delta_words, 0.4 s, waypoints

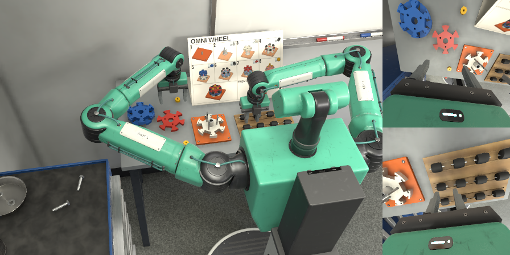R 261 1288 1142, 1 100 0, 99 -1 15, 35. L -63 1185 1155, 1 100 0, 99 -1 16, 85. Base. Camera 1362, 1 76 65, 100 -1 0

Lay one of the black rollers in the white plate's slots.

R left 12 down 19 near 1 tipaway 0 L left 101 away 6 tipaway 0 B500500500
